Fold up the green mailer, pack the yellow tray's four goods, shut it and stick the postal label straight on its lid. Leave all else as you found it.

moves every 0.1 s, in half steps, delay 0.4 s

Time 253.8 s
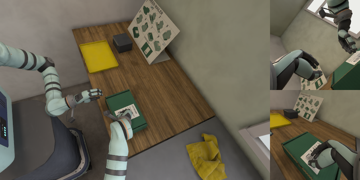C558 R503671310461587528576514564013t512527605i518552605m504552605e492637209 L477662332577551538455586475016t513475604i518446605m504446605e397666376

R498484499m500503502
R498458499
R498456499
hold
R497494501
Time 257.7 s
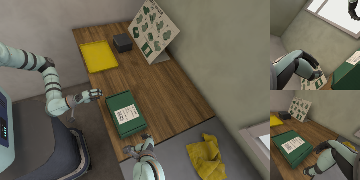C558 R524652276460587528575514564057t513504605i518573606m504574605e486618185 L477662332577551538455586475016t513475604i518446605m504446605e397666376

done
